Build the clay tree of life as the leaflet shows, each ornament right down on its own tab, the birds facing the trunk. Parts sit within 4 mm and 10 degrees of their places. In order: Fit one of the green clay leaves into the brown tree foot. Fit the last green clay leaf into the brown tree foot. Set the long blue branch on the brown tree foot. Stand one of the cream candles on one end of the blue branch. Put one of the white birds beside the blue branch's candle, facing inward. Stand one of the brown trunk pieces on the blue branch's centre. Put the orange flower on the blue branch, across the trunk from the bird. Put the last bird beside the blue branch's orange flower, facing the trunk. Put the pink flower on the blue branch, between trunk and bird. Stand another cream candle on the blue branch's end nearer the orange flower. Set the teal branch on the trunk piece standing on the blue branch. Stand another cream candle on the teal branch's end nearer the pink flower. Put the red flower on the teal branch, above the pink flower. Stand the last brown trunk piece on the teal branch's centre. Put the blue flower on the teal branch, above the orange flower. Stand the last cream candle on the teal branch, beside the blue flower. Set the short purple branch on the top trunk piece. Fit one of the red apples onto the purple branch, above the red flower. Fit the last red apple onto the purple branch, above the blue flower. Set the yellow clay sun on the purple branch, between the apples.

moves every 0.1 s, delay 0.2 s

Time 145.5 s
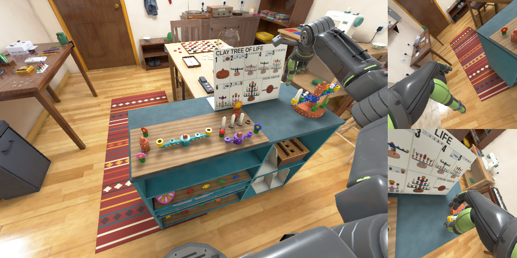C544 R600581409509599494535502594041t515519624i524575626m506575625r490540566l479539560e604550316 L378569286500600500531500405096t515512623i521394624m504394625r487393622l472396602e374553197

B500537500
B500530500
B499522500
B499513500
hold
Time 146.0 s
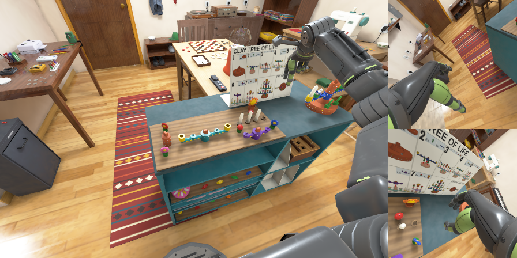C544 R601581409510599494535502594041t515519624i524575626m506575625r490540566l479539560e603550316 L379569286500600500531500405096t515512623i521394624m504394625r487393622l472396602e373553196

hold
hold
hold
hold
hold
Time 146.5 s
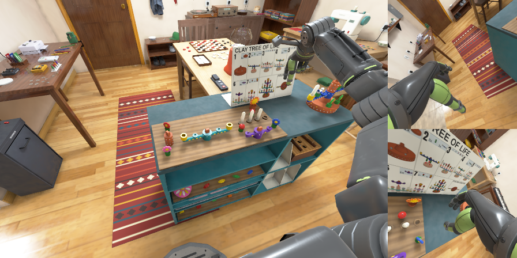C544 R600581408509599494535502594041t515519624i524575626m506575625r490540566l479539560e600550315 L378568286500600500531500405096t515512623i521394624m504394625r487393622l472396602e370553195

hold
hold
R498500498t500502500i500498500m500499500
R483502491500497499500t500503500
R466504483499493497500t500508499i500496499m500496499r500501499l500500498
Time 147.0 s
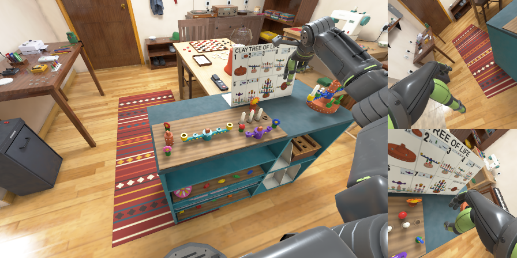C544 R600581408509599494535502594041t515519624i524575626m506575625r490540566l479539560e601550315 L378569286500600500531500405096t515512623i521394624m504394625r487393622l472396602e371553195

R452506476499491496500t500502500i500498500m500499500r500501500l500500499
R445508473499490495500t500507499i500496499m500496499r500500499l500500499
R441509472499490495500t500501500i500499500m500499500r500500501l500500501
R441509471499490496500t500507498i500497499m500496499r500500499l500500499e496500502
R441509471499489496500t500501500i500500501m500500501r500500501l500500501
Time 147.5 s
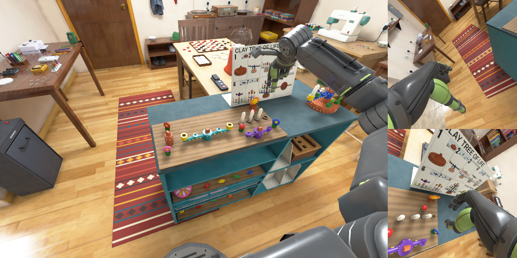C544 R578585398517598496521501598030t515526624i524570625m506571625r490540565l479539559e605552312 L378569286500600500531500405096t515512623i521394624m504394625r487393622l472396602e371553195

R442509472499489496500t500505499i500497500m500497500r500500498l501500499
R441509471499489495500t500495502i500501501m500501501r500500501l501500501
R441509471499489495500t500495501i500501500
R441509471500489495500l500500501e474500519
R442509472500490495500e471500519
